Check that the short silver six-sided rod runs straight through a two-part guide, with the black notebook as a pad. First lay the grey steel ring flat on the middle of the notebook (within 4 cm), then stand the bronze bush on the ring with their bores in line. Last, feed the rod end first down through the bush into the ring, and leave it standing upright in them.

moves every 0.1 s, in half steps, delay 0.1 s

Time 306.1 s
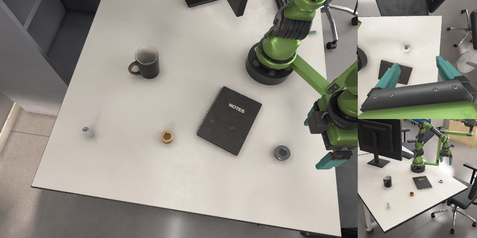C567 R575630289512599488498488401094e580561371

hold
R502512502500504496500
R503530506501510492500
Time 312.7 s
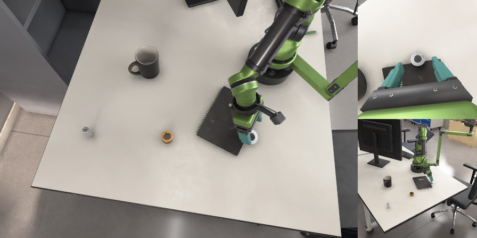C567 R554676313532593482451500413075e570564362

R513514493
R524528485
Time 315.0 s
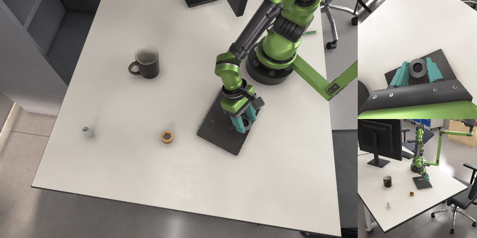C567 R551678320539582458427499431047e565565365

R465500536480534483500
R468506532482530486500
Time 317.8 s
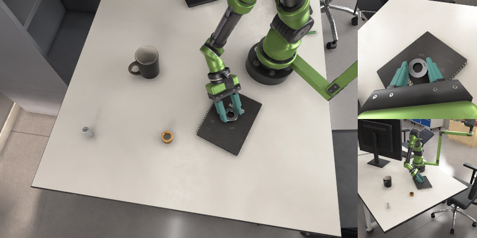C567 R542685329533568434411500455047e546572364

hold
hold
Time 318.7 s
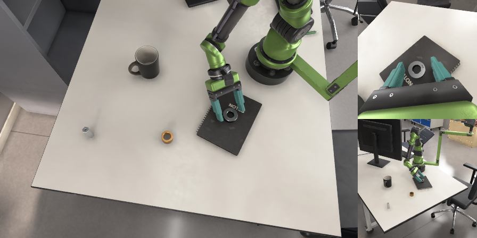C567 R539679328529568432408500461069e552568367

R408482475498552500500
R406488475498552500500
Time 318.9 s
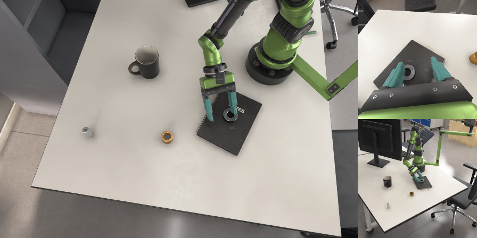C567 R530676326517567428403500477069e554567368

R408492475498552500500
R408498477498554502500
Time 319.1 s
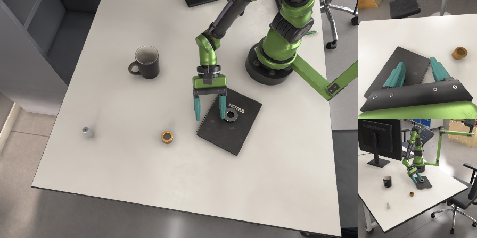C567 R520675323503567426400501496066e554567367

R408502479500554502500
R410504479500552502500
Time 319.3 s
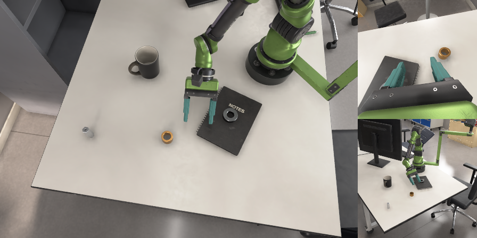C567 R510674320489566426401501516066e554568366

R414506482500550502500
R429510485500540502500
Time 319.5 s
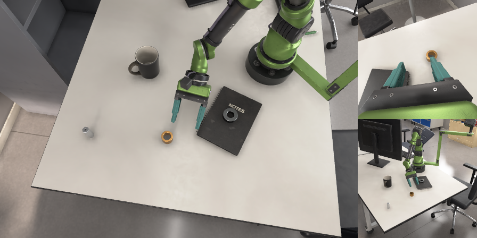C567 R500675318474566429406500534066e553569363

R451514490500528500500
R472512495500518500500
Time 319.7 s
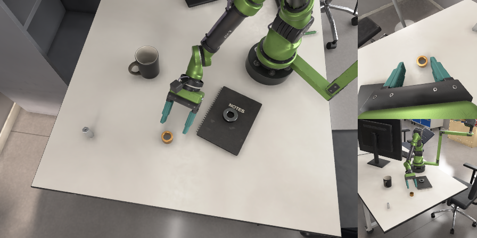C567 R492676316464566434413500549066e552570359

hold
R498502500
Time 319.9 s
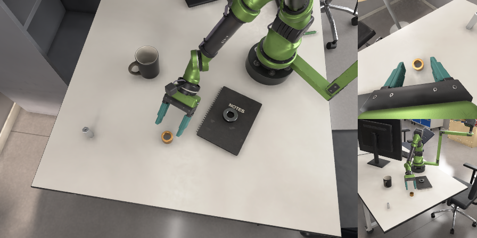C567 R489677316459566437416501555066e551572357

hold
hold
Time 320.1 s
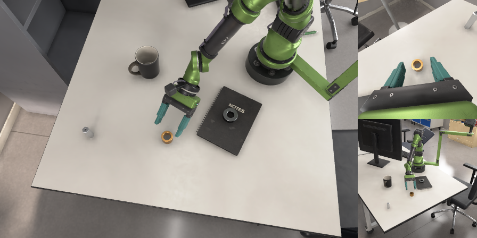C567 R489677316458566437417500555066e551572357

R495506489
R489516474
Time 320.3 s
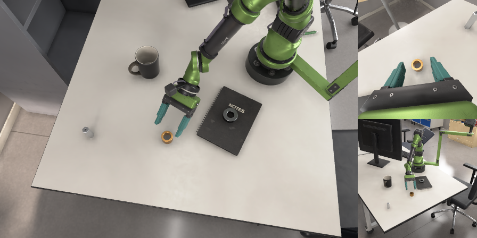C567 R489677316458566437417500555066e551572357

R489528473
R496538483500500500481
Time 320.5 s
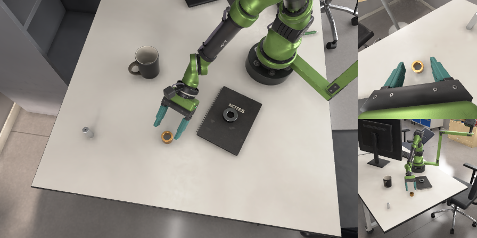C567 R488679313458566437417500555066e550574355

R498538496
R500532500
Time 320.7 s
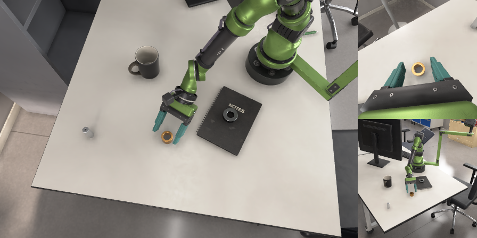C567 R487683311459566437417500555066e547576351

R500520500
R500508500
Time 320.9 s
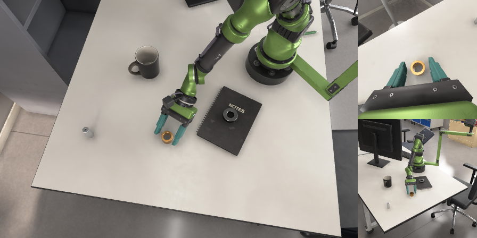C567 R487687311459566437417500555050e545579349

hold
R500500500500500500479
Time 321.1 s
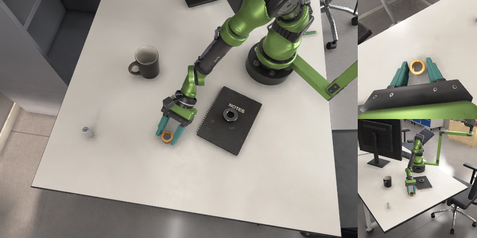C567 R487688311458566437417500555047e545580349

hold
hold
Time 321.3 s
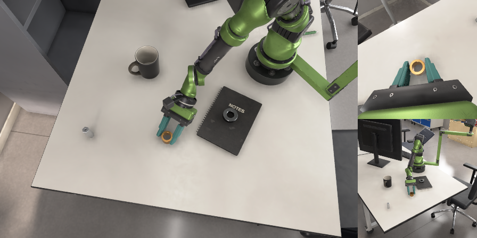C567 R487688311458566437417500555037e545580349

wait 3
R506476503500496500500
R519454506500488500500
